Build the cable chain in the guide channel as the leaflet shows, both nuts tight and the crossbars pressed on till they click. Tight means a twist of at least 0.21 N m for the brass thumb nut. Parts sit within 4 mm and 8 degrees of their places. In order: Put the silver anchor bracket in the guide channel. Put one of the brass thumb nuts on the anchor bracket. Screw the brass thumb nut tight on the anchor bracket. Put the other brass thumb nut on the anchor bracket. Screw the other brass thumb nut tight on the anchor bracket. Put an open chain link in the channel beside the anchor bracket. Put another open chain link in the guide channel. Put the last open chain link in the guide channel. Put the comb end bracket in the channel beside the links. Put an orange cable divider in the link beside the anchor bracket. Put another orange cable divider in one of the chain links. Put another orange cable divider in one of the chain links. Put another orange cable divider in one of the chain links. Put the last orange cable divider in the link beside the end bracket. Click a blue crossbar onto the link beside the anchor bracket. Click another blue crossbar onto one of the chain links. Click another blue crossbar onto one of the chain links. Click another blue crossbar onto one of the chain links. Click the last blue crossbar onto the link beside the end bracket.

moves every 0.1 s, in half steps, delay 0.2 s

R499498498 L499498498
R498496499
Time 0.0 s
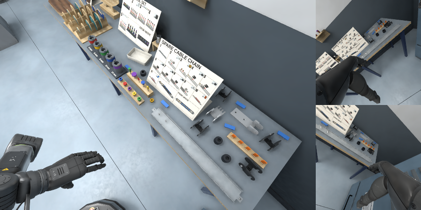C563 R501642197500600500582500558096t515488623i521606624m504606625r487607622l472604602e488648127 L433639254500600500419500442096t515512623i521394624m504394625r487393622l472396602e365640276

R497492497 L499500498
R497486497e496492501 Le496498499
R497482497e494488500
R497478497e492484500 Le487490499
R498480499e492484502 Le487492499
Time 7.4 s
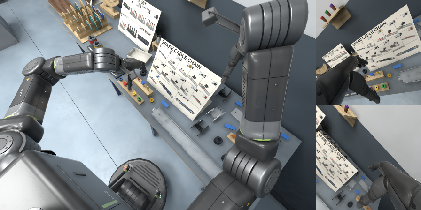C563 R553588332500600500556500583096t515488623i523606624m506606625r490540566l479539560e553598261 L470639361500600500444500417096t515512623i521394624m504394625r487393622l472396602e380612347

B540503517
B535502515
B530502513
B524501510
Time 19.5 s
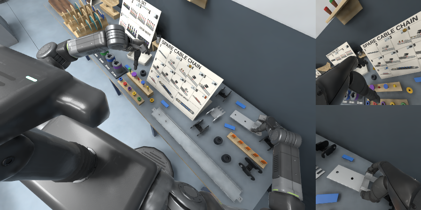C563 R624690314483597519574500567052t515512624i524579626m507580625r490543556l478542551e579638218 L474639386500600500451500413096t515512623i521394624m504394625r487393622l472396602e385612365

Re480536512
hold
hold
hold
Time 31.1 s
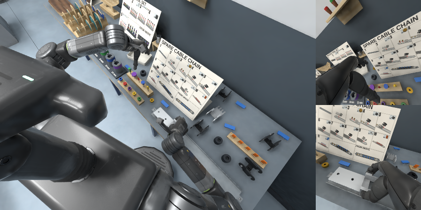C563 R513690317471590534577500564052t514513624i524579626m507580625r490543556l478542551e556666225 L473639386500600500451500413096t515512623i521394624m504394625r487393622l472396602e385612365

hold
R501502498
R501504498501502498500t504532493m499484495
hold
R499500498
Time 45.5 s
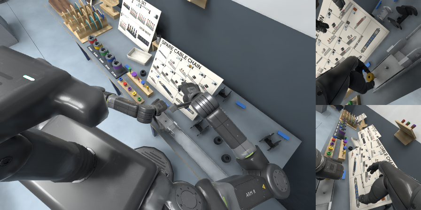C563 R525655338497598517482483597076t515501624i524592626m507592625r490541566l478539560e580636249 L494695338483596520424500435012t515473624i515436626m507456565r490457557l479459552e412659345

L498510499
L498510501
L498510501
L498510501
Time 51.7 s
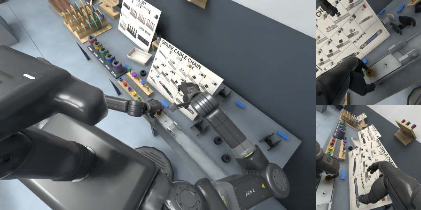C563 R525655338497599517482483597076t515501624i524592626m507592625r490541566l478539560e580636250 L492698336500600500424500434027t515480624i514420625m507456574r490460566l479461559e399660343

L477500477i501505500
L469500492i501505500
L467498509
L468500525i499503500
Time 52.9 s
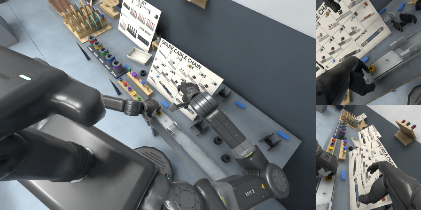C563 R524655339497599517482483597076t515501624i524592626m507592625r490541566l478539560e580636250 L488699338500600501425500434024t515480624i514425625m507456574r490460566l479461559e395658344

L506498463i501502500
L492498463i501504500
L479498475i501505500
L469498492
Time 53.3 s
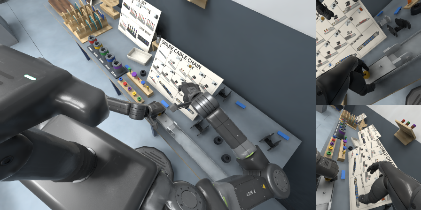C563 R525655338497598517482483597076t515501624i524592626m507592625r490541566l478539560e580635249 L493699332500600501424500435026t515480624i514421626m507456574r490460566l479461559e399661342

L473498501
L485500504i499502500
hold
hold
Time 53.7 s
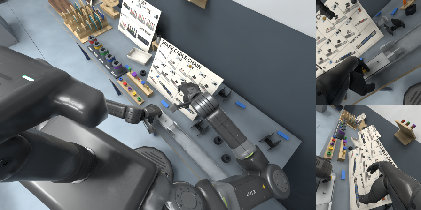C563 R525655338497598517482483597076t515501624i524592626m507592625r490541566l478539560e580635249 L488699329500600500424501435024t515480624i516426626m507456574r490460566l479461559e395661342

hold
Li499500499
Li499499499
L488500518
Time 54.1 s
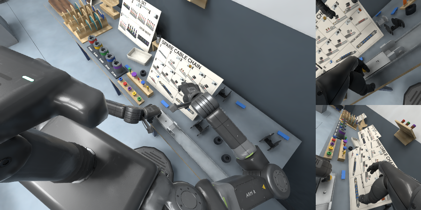C563 R525655338497598517482483597076t515501624i524592626m507592625r490541566l478539560e580635249 L488699329500600500424501435023t515480624i515428626m507456574r490460566l479461559e395660342

L478500533
L481500545500498500500i498496501
L492502548
L511502539i498490502
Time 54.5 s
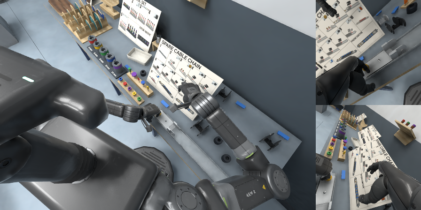C563 R525655338497598517482483597076t515501624i524592626m507592625r490541566l478539560e580635249 L485699332500600500424500435020t515480624i516433624m507456574r490460566l479461559e391658343

L525500524i499490501
L532498504i500498500
L530498488i501502500e536508503
L524498475
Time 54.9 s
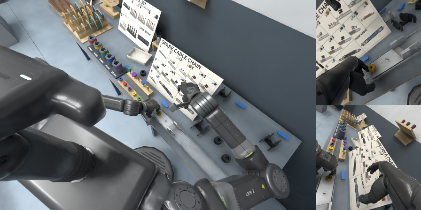C563 R524655338497599517482483597076t515501624i524592626m507592625r490541566l478539560e580635249 L487699339500600500424500435025t515480624i514424626m507456574r490460566l479461559e392657344

L516498467500500500500i501503500
L502498462i501504499
L489498461i501506499
L474500474i501508499
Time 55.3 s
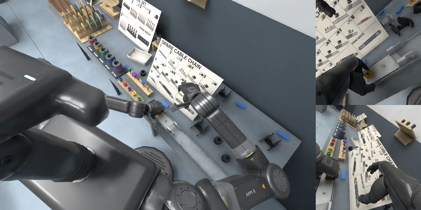C563 R525655338497599517482483597076t515501624i524592626m507592625r490541566l478539560e580636250 L493699334500600500425500434026t515480624i514422626m507456574r490460566l479461559e399660343

L465500493i501508499
L462500514i500505500
L467500530
L478500539i498498500
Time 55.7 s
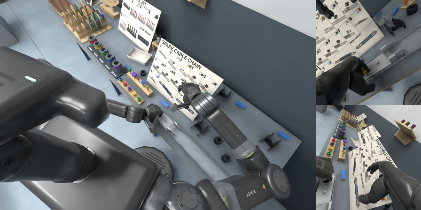C563 R525655338497598517482483597076t515501624i524592626m507592625r490541566l478539560e580636249 L488699330500600500424500435022t515480624i517430625m507456574r490460566l479461559e394660342

L491502544i498494501
L510500537i498491501e504486515
L523500523i498490502
L530498504i499494501
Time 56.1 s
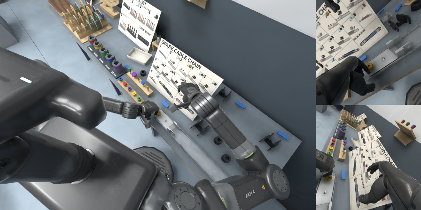C563 R524655338497598517482483597076t515501624i524592626m507592625r490541566l478539560e580636250 L485699337500600500424500434020t515480624i516434624m507456574r490460566l479461559e391657344

L530498488i500498500
L526498474
L518498466
L502500462i501504500
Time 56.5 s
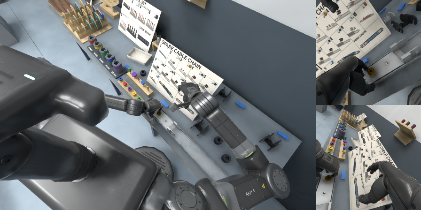C563 R525655338497599517482483597076t515501624i524592626m507592625r490541566l478539560e580636250 L491699338500600500425500434025t515480624i514423626m507456574r490460566l479461559e397659344

L490498463i501506499
L485498475i501506499
Li501507499
Li500503500
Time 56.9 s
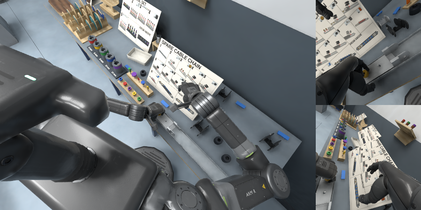C563 R525655338497598517482483597076t515501624i524592626m507592625r490541566l478539560e580636249 L492699330500600500424500435025t515480624i515424625m507456574r490460566l479461559e399661342

Li500499500
hold
hold
hold
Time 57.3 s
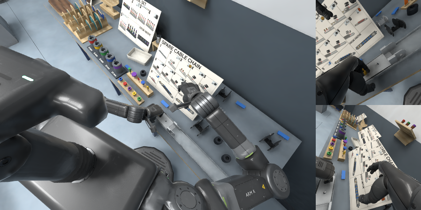C563 R525655338497598517482483597076t515501624i524592626m507592625r490541566l478539560e580636249 L491699330500600500425500434023t515480624i515428625m507456574r490460566l479461559e399661342

L496500501
L490500503
L487500504i499499501
L485500504
L483502507
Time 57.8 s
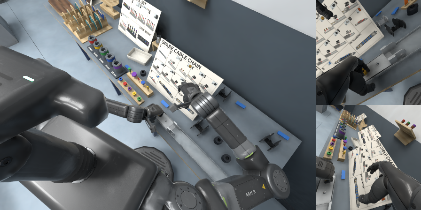C563 R525655338497598517482483597076t515501624i524592626m507592625r490541566l478539560e580636249 L490699330500600500424500435023t515480624i516427625m507456574r490460566l479461559e397661342

L482502509
L501500504i498502499
Li497502499
L503500503500498500500i497500500
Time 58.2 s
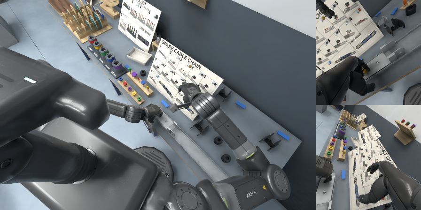C563 R525655338497598517482483597076t515501624i524592626m507592625r490541566l478539560e580636249 L489699330501600500424500436024t515480624i517426626m507456574r490460566l479461559e396661342

Li497498500
hold
Li498497500
L497492505501496502500i498496500
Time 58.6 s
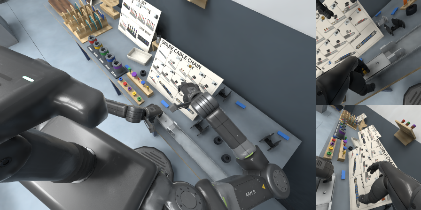C563 R525655338497598517482483597076t515501624i524592626m507592625r490541566l478539560e580636250 L490699330500600500424500435022t515480624i515430625m507456574r490460566l479461559e397661342

L499478502501494502500
L504472513500486500500i498495500
L511480534502472499500
L517492547502464499500i499494501
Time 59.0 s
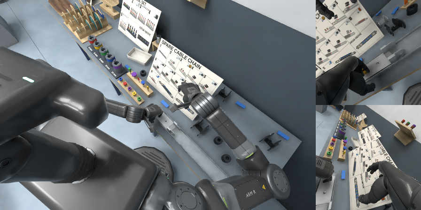C563 R525655338497598517482483597076t515501624i524592626m507592625r490541566l478539560e580636249 L490697330499600500426499433022t515480624i514429625m507456574r490460566l479461559e399661342

L518498543500464500500i500499500
L512498530500474500500i501502500
L504498513
hold
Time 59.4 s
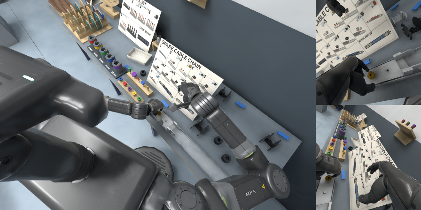C563 R525655338497599517482483597076t515501624i524592626m507592625r490541566l478539560e580636250 L493695338500600500443500418025t515480624i514425625m507456574r490460566l479461559e405663340

hold
hold
Lt500501500i501499500m499500501
Lt500507501i501492501m499499512
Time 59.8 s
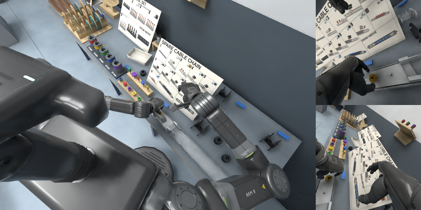C563 R525655338497598517482483597076t515501624i524592626m507592625r490541566l478539560e580636249 L494695339500600500445500416024t515480624i515426625m507456574r490460566l479461559e405663340

Lt500519501i502481501m498490532
Lt501525500i505475500m498461546
Lt501524498i506481499m500442536
Li506488498m502458517
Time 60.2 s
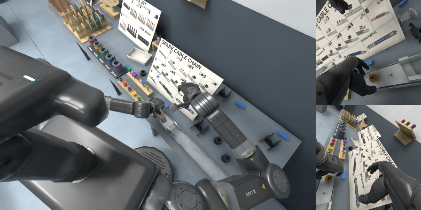C563 R525655338497598517482483597076t515501624i524592626m507592625r490541566l478539560e580636249 L494695339500600500445500416058t515498626i517406627m504444609r490460566l479461559e405663340

Lm502477501
Li502497499m501489499
hold
hold
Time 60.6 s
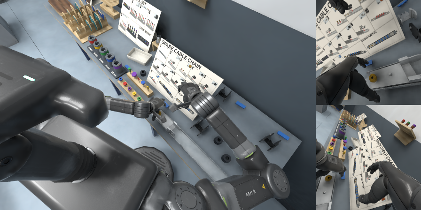C563 R525655338497598517482483597076t515501624i524592626m507592625r490541566l478539560e580636249 L494695339500600500445500416096t515512623i523395624m506397625r490460566l479461559e405663340

L500508500t500491501i500507501m500508500
L500518500t500485501i500513501m500513500e496500499
L498522499t500485500i500514500m500513500e496500499
L496518499t499488500i500511500m500512500
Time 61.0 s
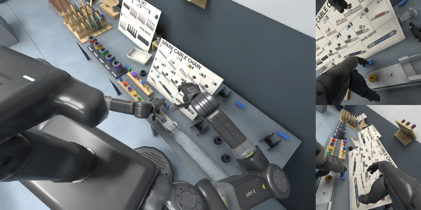C563 R525655338497598517482483597076t515501624i524592626m507592625r490541566l478539560e580636249 L494697339499600500445500416086t516503624i524403626m506402625r490460566l479461559e405663340

L498510499t499487500i500512500m500512500
Lt500486500i500513500m500512500
Li500511500m500512500
Li500502500m500503500
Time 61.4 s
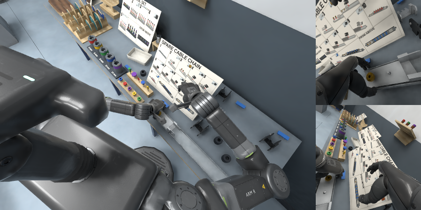C563 R525655338497598517482483597076t515501624i524592626m507592625r490541566l478539560e580636249 L494700339500600500445500416053t515486624i524419625m506417625r490460566l479461559e404664340

Lt500501500i500502500m500501500
Lt500498500i500505500m500505500
Lt500497500i500505500m500505500
Li500505500m500505500
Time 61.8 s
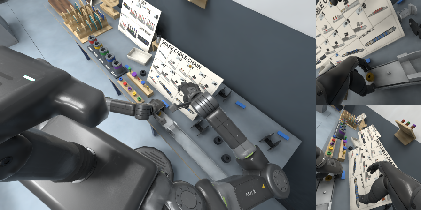C563 R525655338497598517482483597076t515501624i524592626m507592625r490541566l478539560e580636249 L494700339500600500445500416043t515482624i524425625m506423625r490460566l479461559e404664340

Lt500497500i500505500m500505500
Lt500497500i500505500
Lt500497500i500505500m500505500
Lt500496500i500505500m500505500
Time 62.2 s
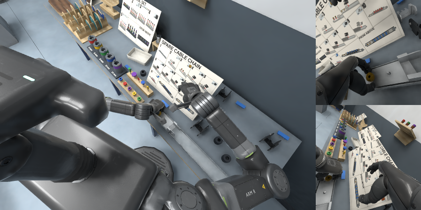C563 R525655338497598517482483597076t515501624i524592626m507592625r490541566l478539560e580636249 L494700339500600500445500416032t515478624i524432625m506430625r490460566l479461559e404664340

Li500505500m500505500
Lt500496500i500505500m500505500
Lt500499500i500501500m500505500
L498500499500510500500t500501500m500505500
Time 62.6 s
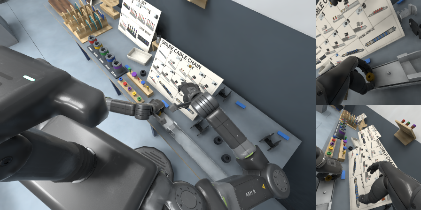C563 R525655338497598517482483597076t515501624i524592626m507592625r490541566l478539560e580636249 L494700339500600500445500416023t515475624i524437626m506437625r490460566l479461559e404664340

L498500499500526500500m500505500
L498500499500536500500t500492499i499506499m500502499
L498500499500538500500t501481495i499511497m500507496r500499498l500500498
L498500499500538500500t502471490i498516494m500511493r500500497
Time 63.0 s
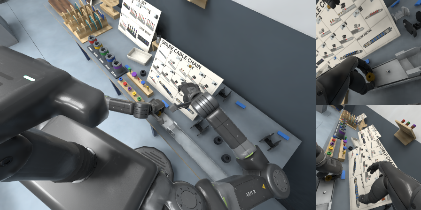C563 R525655338497598517482483597076t515501624i524592626m507592625r490541566l478539560e580636249 L494700340500600500433500425021t516475624i524436626m506441626r490460566l479461559e401661342

L499500498498538499500t502471490i498517494m499512494r500500497l501500497
L499500498498536501500t503471490i497518494m499512495r500500497
L498498499500532500500r500500497l501499498e485472523
L498500499500530500500t504471489r500500497l500500498
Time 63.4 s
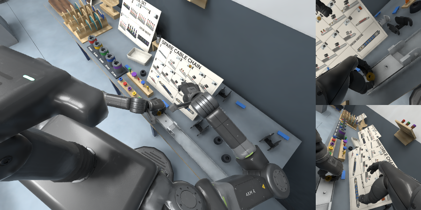C563 R525655338497598517482483597076t515501624i524592626m507592625r490541566l478539560e580636249 L494700340500600500416500446017t514472624i525438626m505442624r490460562l479461556e396656347

L498500499500530500500i497518493r500500497l500500498
L498500499500528500500
L498500499498528501500t504472489r500499497l500499498
L497500497498528501500
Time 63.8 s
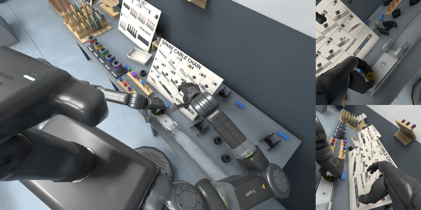C563 R525655338497599517482483597076t515501624i524592626m507592625r490541566l478539560e580636249 L494700340500600501406500465017t514472624i525438626m506442625r490460559l479460554e394651350

L497500497500528500500
L497500497500530500500t505472489r499499499l500499499
L497500497500530500500
L497500497500528500500
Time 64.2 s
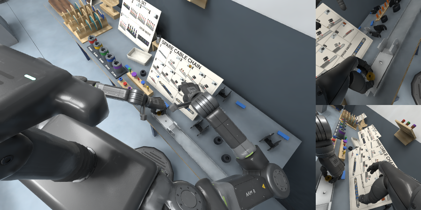C563 R525655338497599517482483597076t515501624i524592626m507592625r490541566l478539560e580636250 L494700340500600500401500485017t514471624i525437626m506442625r490459557l479459552e393647354

L497500497501528502500i495519493r500498499l500499499
L495500497499520502500
hold
L496500499500502500500
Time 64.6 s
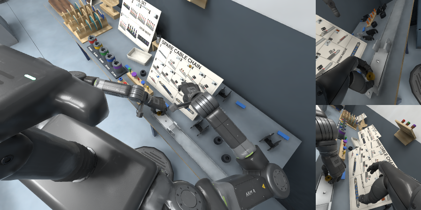C563 R525655338497598517482483597076t515501624i524592626m507592625r490541566l478539560e580636249 L494700339500600500400500504017t515471624i524437626m506442625r490457556l478458551e393643356

hold
hold
L498498499500500500500
hold
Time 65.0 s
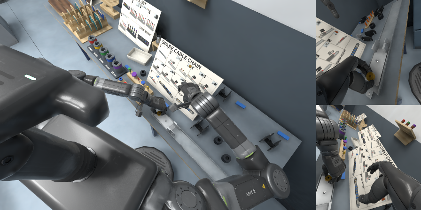C563 R525655338497598517482483597076t515501624i524592626m507592625r490541566l478539560e580636249 L494700340501600500400501505017t515471624i523437626m506442625r490457556l478458551e393642357

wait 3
Lt502486496i499511497m500505498
Lt500499500i500501500m500501500
Lt500501500i500499500m500499500
Lt500501500i499499500m500499500
Lt500502499i499498499m500498499
Lt500502500i499498500m500498500
Lt500507500i500492499m500488500r500502504l501502502
Lt500508501i501489499m501484500r500501503l500501502
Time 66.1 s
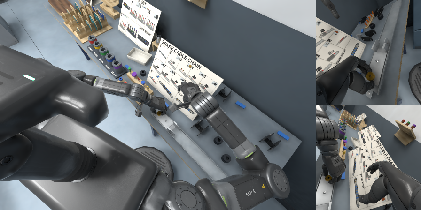C563 R525655338497599517482483597076t515501624i524592626m507592625r490541566l478539560e580636249 L494700340501600500400501505023t515474624i523433626m505439625r490457556l478458551e393642357

Lt500505500i501490499m501488500r500502507l500501504
Li501498500m501496500r500500504l500501503
Li500502500m500501500r500500504l501502504
Li500503500r500500502l501501503
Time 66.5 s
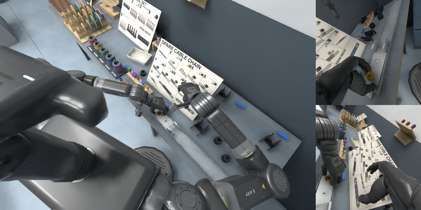C563 R525655338497599517482483597076t515501624i524592626m507592625r490541566l478539560e580636250 L494700339501600500400501505042t515481624i524423625m506424625r490459561l478459554e393642357

Lr500500502l501501504
Ll500500502
L499498498501490502500r500501501
L498500499501472502500r500501501l500500501
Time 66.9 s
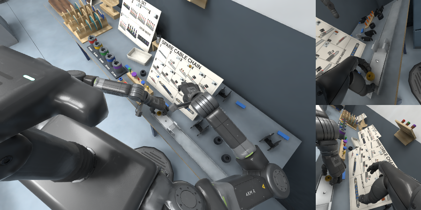C563 R525655338497598517482483597076t515501624i524592626m507592625r490541566l478539560e580636250 L494700340501600500400501505040t515481624i524425625m506426625r490459565l479461559e393642356

L497500497500458500500
L497500497500452500500
L499498498500450500500
L499498498500450500500
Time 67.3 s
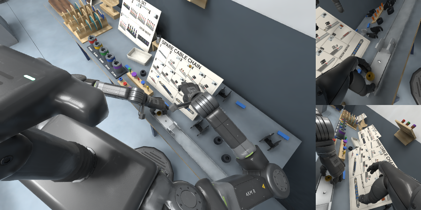C563 R525655338497598517482483597076t515501624i524592626m507592625r490541566l478539560e580636250 L494700339500600500402500479040t515481624i524426625m506426625r490460566l479461560e393648352

L499498498502450499500
L499500498502448501500
L500498500501448502500e530532475
L499498498500448500500
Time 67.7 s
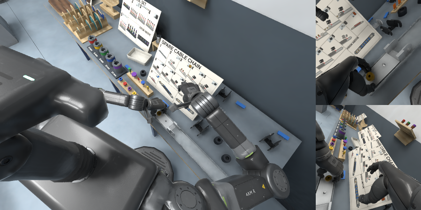C563 R525655338497599517482483597076t515501624i524592626m507592625r490541566l478539560e580636250 L494700339500600500416500445040t515481624i524426625m506426625r490460566l479461560e396657346

L498498501502452499500
L498500499501458502500
L499500498501470502500
L499500498500486500500
